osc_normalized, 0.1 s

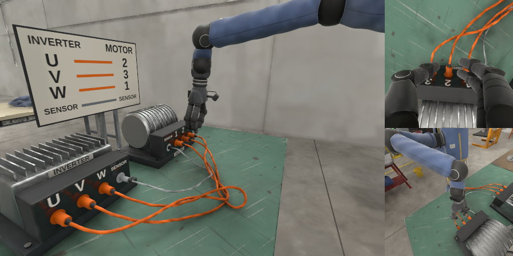R 918 -293 141, 10 -1 -99, -30 95 -4, 41, tips 0 -32 176, 15 31 178, -15 31 178. Base. Camera 360 299 389, 67 -68 -30, -71 -70 1

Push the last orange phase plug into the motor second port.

[-0.113, -0.034, 0.087, -0.006, -0.107, 0.000, 0.46, 0.000, 0.000, 0.000, 0.000, 0.000, 0.000, 0.000, 0.000, 0.000, 0.000, 0.000, 0.000]
